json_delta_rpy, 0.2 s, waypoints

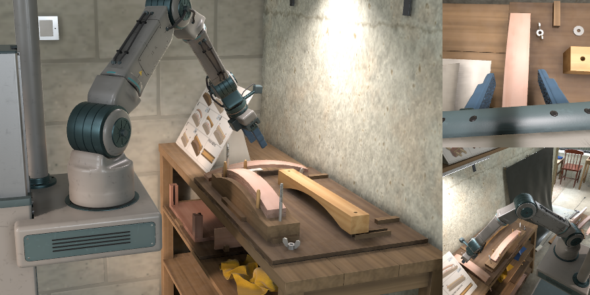R 592 396 125, 55 8 -83, 14 -99 0, 62. Base. Camera -91 -1303 596, 30 92 -26, 95 -31 1

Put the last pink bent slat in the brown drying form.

{"arm": {"position": {"x": 3.4, "y": 7.5, "z": -12.9}, "rotation": {"roll": 0.0, "pitch": 0.8, "yaw": -5.9}}}
